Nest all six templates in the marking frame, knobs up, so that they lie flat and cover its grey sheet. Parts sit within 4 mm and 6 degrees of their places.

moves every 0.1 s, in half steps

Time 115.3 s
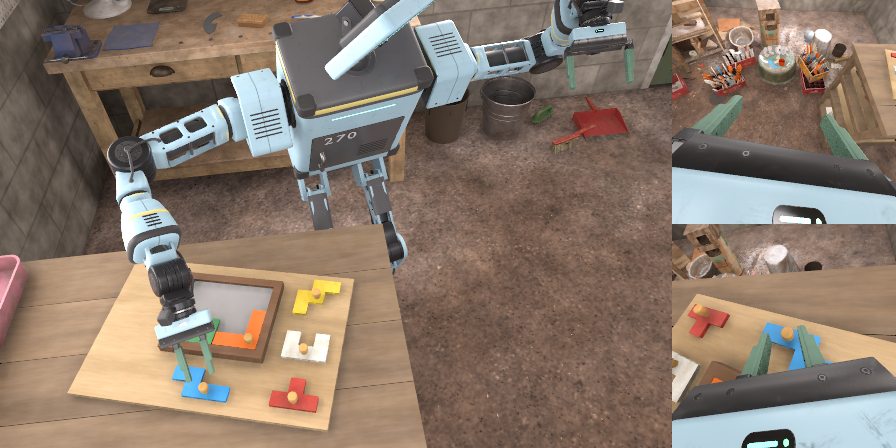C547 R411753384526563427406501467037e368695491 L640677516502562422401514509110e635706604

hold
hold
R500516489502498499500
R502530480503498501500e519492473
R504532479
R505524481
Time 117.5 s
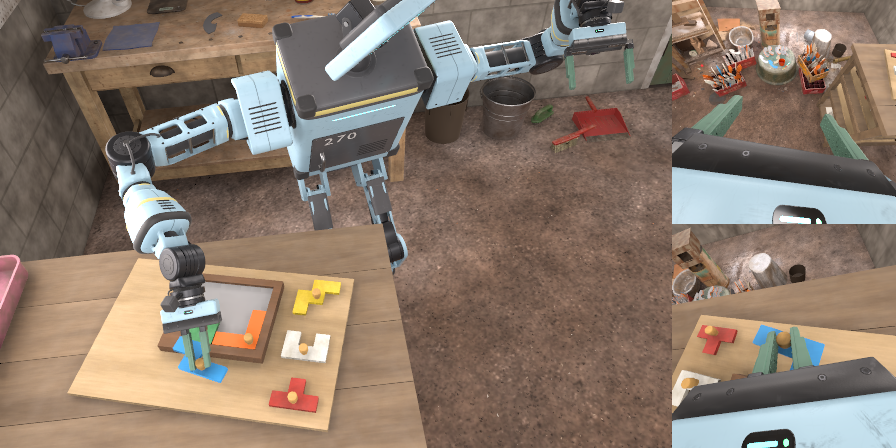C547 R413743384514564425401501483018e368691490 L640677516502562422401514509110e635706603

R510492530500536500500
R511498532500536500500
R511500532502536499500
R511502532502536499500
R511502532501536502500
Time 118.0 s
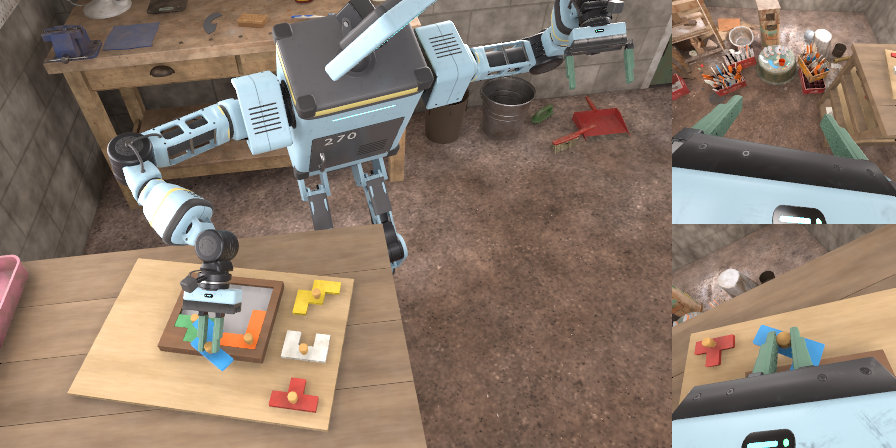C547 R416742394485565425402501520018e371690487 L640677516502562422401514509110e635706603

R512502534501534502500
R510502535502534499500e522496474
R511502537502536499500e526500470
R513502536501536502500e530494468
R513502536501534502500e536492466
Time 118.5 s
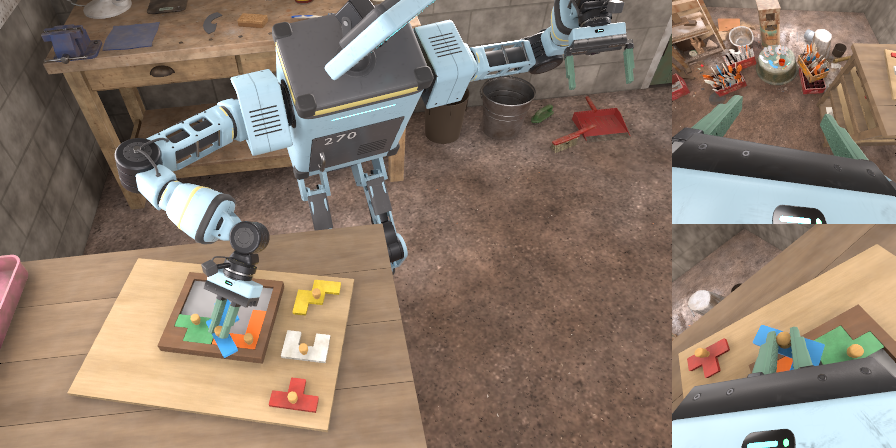C547 R420742404461565434414500551018e377688480 L640677516502562422401514509110e635706604

R511502537502534499500
R511502537502536499500
R513502536501536502500e545486466
R513500538501536502500e545478468
R513500538502534499500e543472473 Le500498504
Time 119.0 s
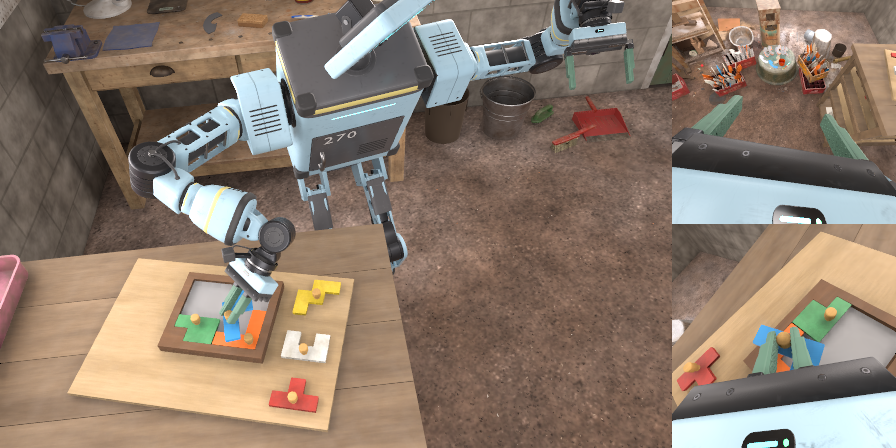C547 R423742414442565451436500577018e388684471 L640676516502562421401514509110e635706604

R513504538502534499500e544476475
R512508538500536500500e546478476
R513514536500534500500e543482478
R510526535502530499500e542490481 Le500504496
R507532523500522500500e532494484
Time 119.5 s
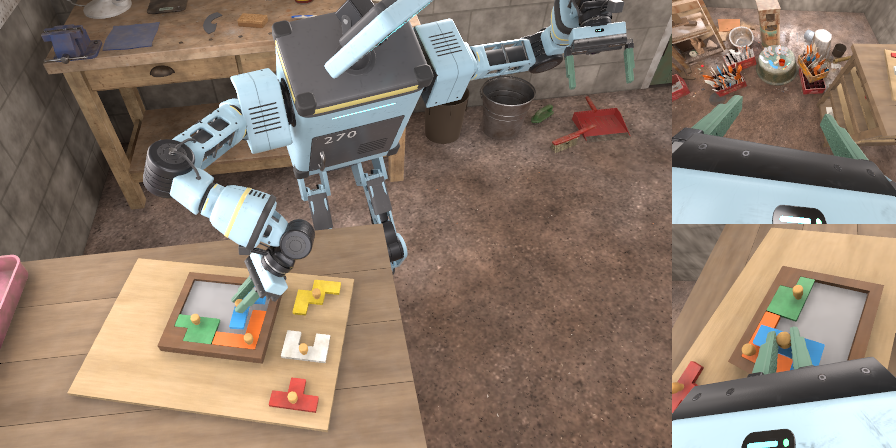C547 R426747424430565471462500593018e400679465 L640677516502562422401514509110e635705604

R504536514500514500500e523504488
R502524506
R501514502
hold
R500502500
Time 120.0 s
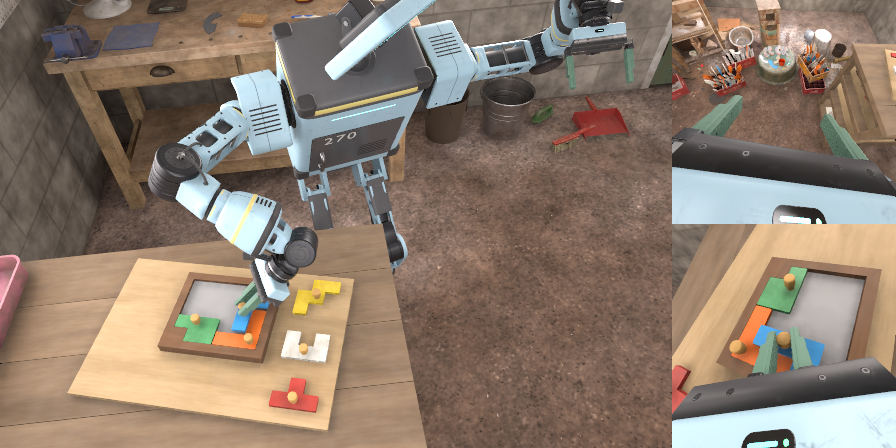C547 R427752425429565474466500594018e403680463 L640677516502562422401514509110e635706603

hold
hold
R494502500
R490504502499500503500
R492504501
R498506501
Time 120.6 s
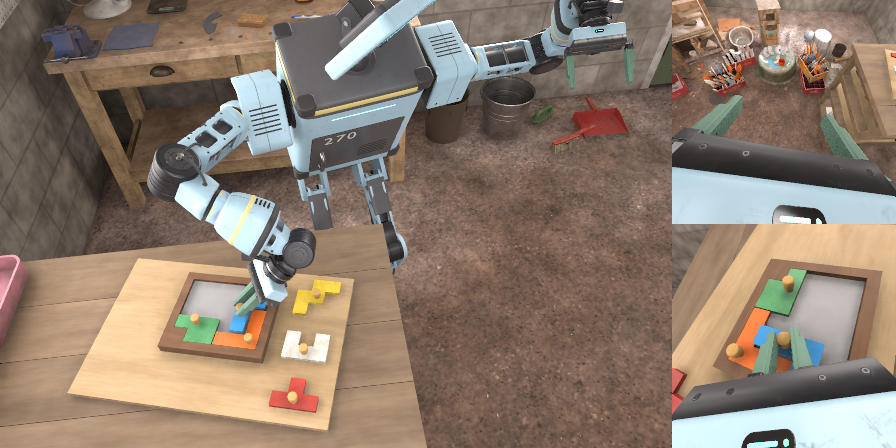C547 R425753425428564474466500594018e402680464 L640677516502562422401514509110e635706603

R500508500
R500508500
R500510500500498500500
R502510499
R504506498
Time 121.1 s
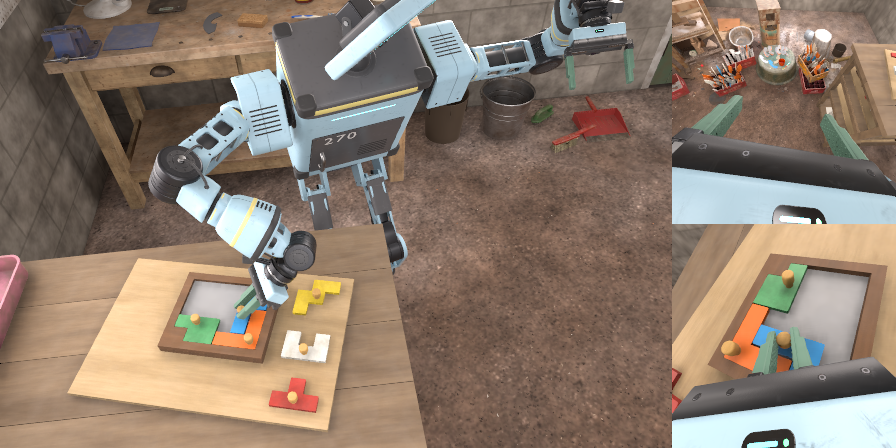C547 R425755425428564473465500594018e403681463 L640677516502562422401514509110e635706603

R504502498
R502502499
hold
hold
R500502500500500500510
hold
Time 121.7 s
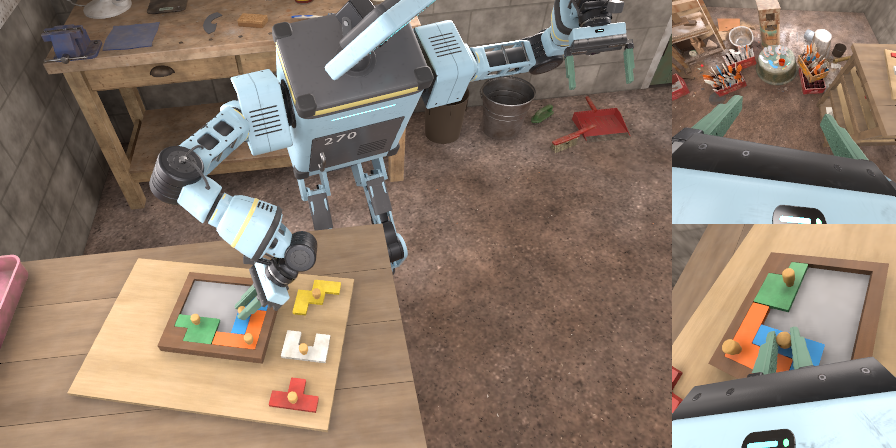C547 R426756425428564473465501594025e403682463 L640677516502562422401514509110e635706603

hold
hold
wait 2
R505480502500498500500
R512460504500494500500
R519456503500482500500
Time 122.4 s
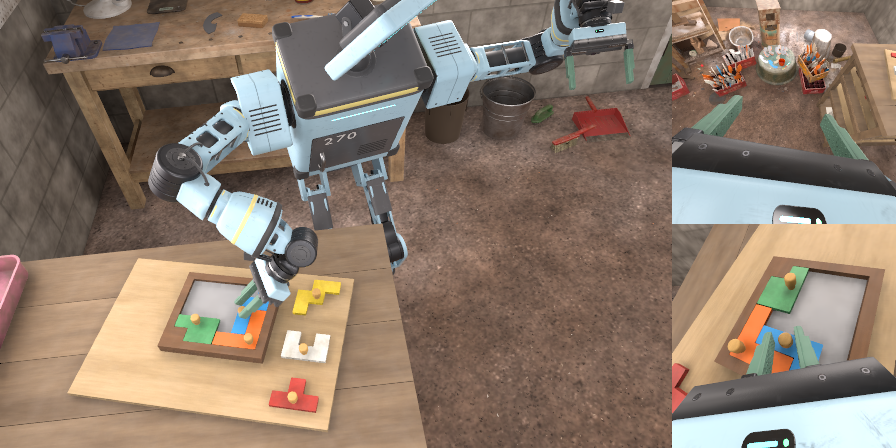C547 R427751425429564471463501593028e403679463 L640677516502562422401514509110e635706603

R523462503500472500500
R520474502502466499500e478488514
R518488501502464499509
R517498499502464499500
R517500499500464500500
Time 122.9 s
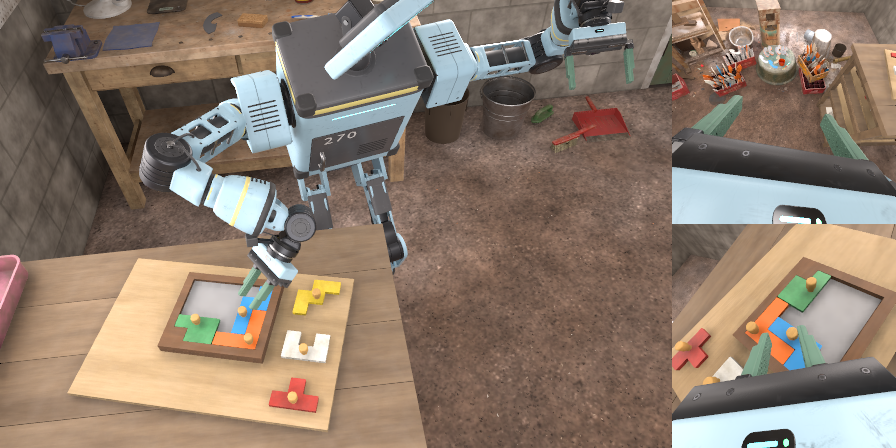C547 R432746426440565453439500579037e398675467 L640677516502562422401514509110e635706603

R515500500499464498500
R516502502502462499500
R518502501502462499500
R518502501502464499500
R519502503502464499500
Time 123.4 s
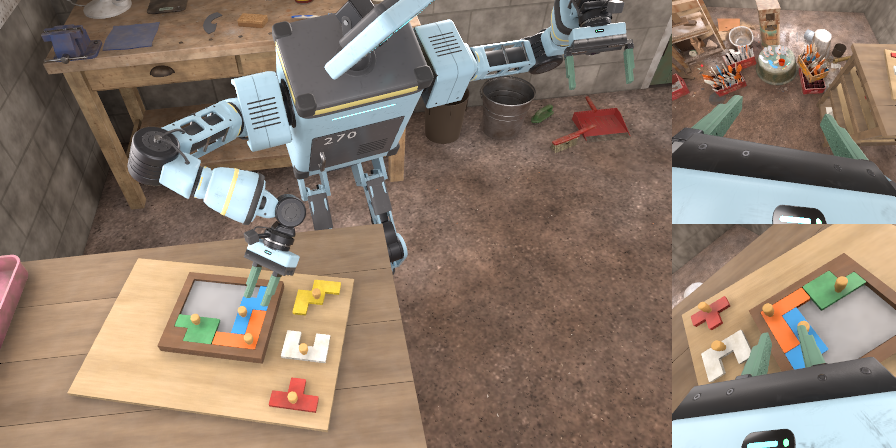C547 R438746426463566435413500550037e391675472 L640677516502562422401514509110e635706603

R519502503502464499500
R519502503502464499500
R519502503502464499500
R519500505502462499500
R518502506502462499500
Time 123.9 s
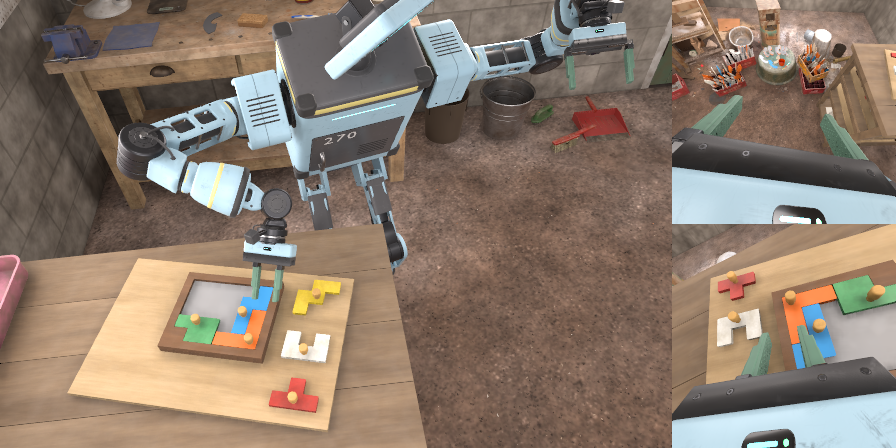C547 R443746427488567427401500517037e381677479 L640677516502562422401514509110e635706603

R518502506502464499500
R518502506502464499500
R519502505501464502500
R520502507501464502500e465524532
R518500508502462499500e469526535
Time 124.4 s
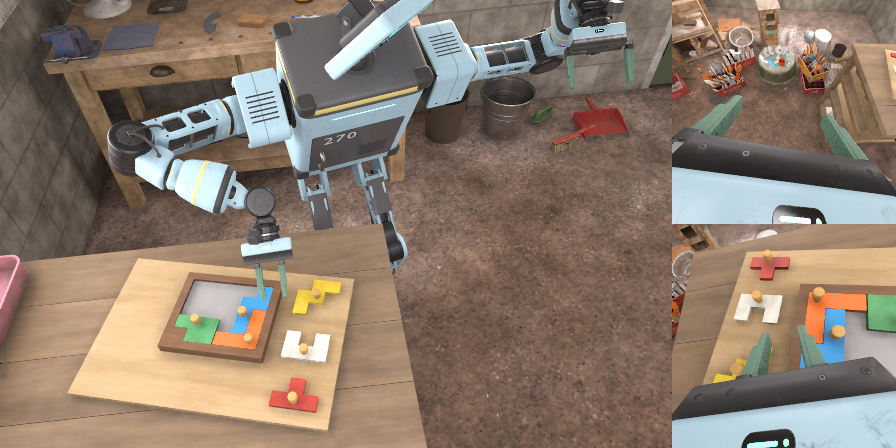C547 R448747428513568428402499482037e372681487 L640677516502562422401514509110e635706603

R516500508502462499500e473520533
R518500508502464499500e475516530
R518504508503464501500e483518522
R518500508501464502500e486514519
R516500508500464500500e488506518
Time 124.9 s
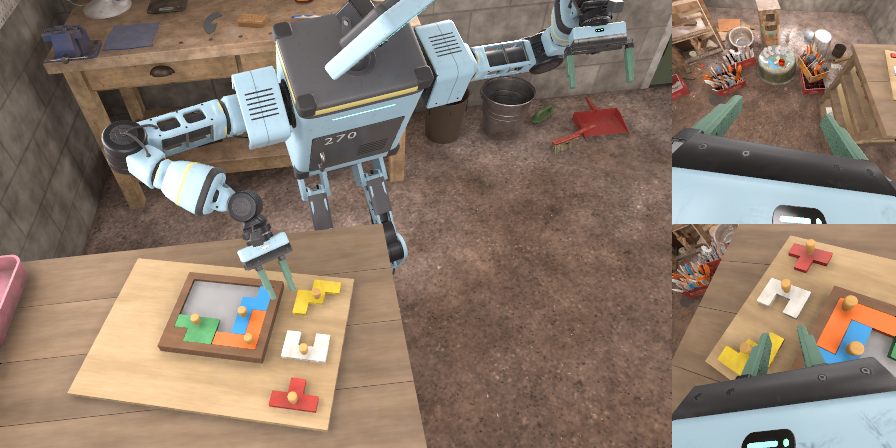C547 R454747430536569438414499449037e366686494 L640676516502562421401514509110e635706603

R515504511503462501500
R517502510501462502500
R517502510501464502500
R515502511501464502500
R515500511501462502500
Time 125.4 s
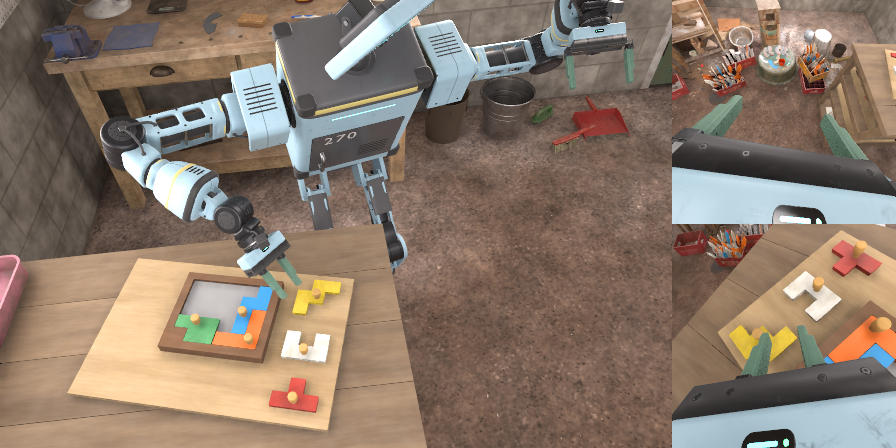C547 R458748434555571455437499422037e366684496 L640677516502562422401514509110e635706603

R515502511501462502500
R515502509501464502500e512486486
R515502509501464502500
R514502514500462500500
R515502515500462500500
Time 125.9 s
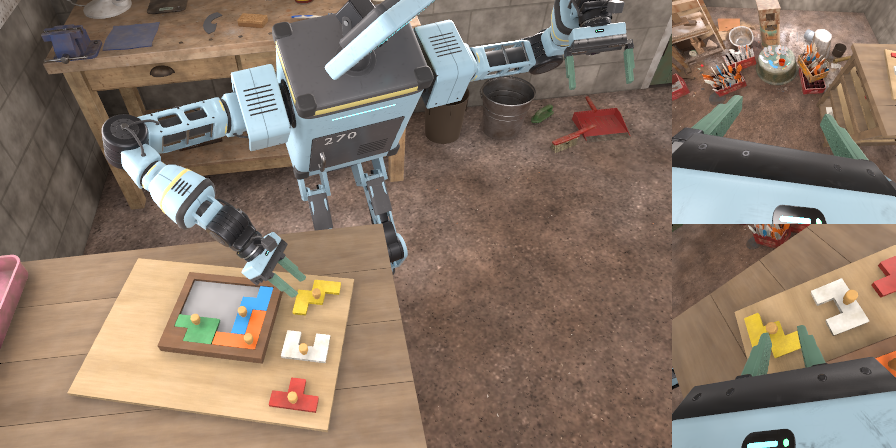C547 R462748436566571477468499405037e369681492 L640677516502562422401514509110e635706603

R516506513501464502500
R517510510501466502500
R516514508500474500500
R514518507500482500500
R510516504500490500500
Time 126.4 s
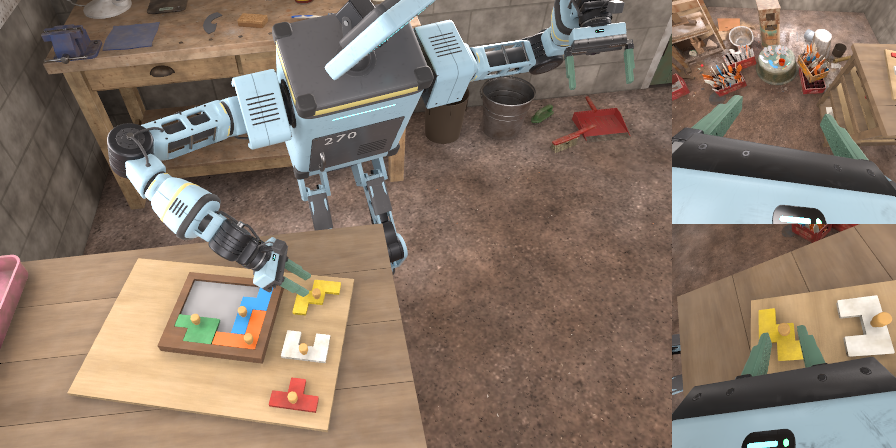C547 R466751439569572495494499400037e373683486 L640677516502562422401514509110e635706603

R507512501
R504506498
hold
R500500500
hold
R502502499
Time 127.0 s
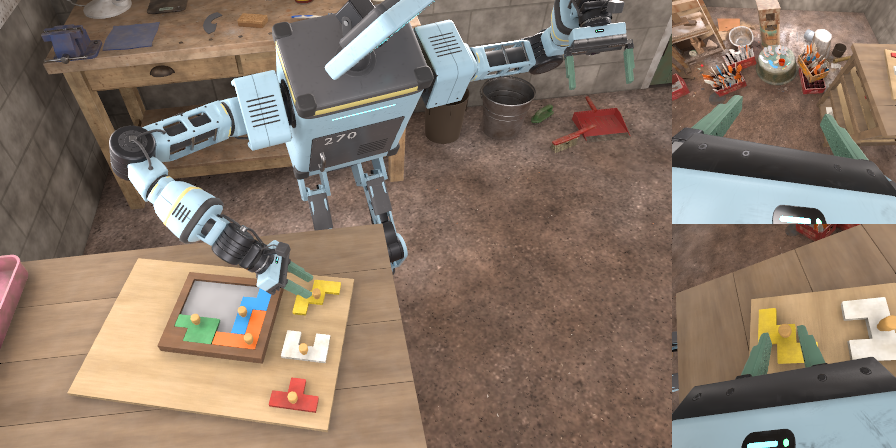C547 R467753439569572496496499400037e374683485 L640677516502562422401514509110e635706603

R511514500504500498500
R522528500506500498500
R523532499
R519526499
R511516500
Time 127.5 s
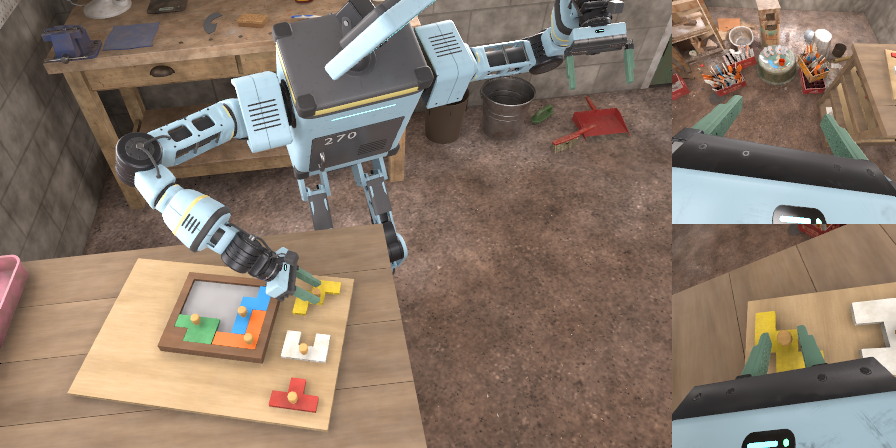C547 R472759439570571498496502400037e378684479 L640677516502562422401514509110e635706603

hold
hold
R500498500500500500462
hold
R500500500
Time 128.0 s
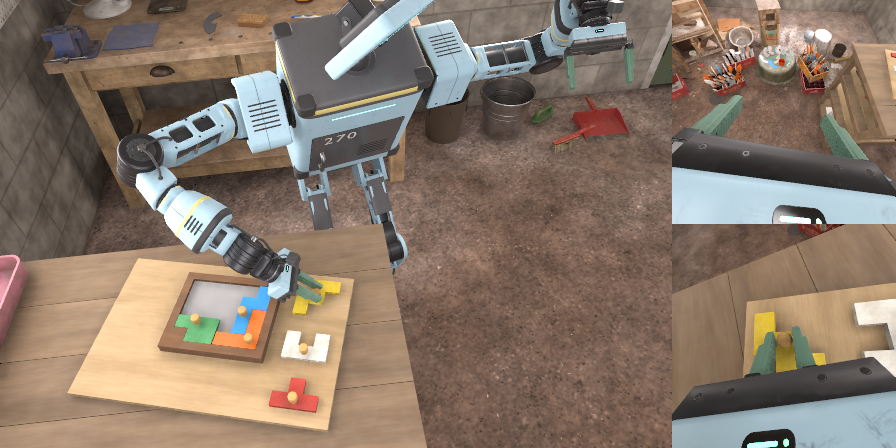C547 R472760439570571498496502400019e379684479 L640677516502562422401514509110e635706603

hold
hold
hold
R500480500
R497456499
R495432498500504500500
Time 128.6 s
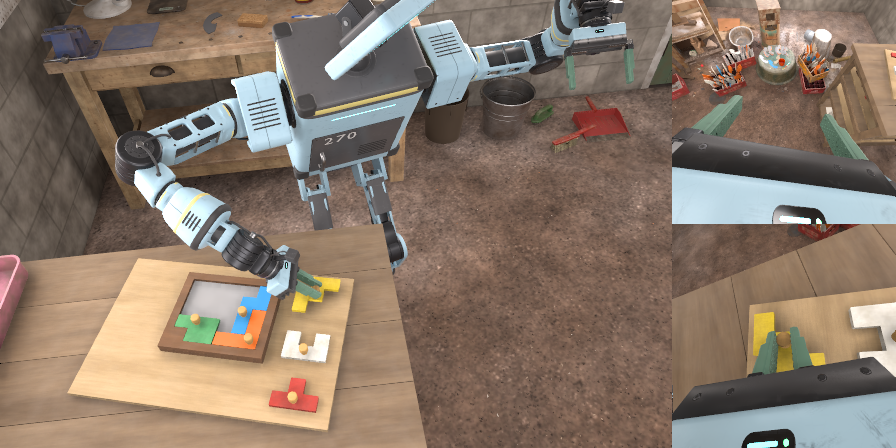C547 R472755439570571498495502400018e378682480 L640677516502562422401514509110e635706603

R488418498500510500500
R474426494500520500500
R459446491500532500500
R453470487500536500500e461506551
R453488487500536500500e465518545
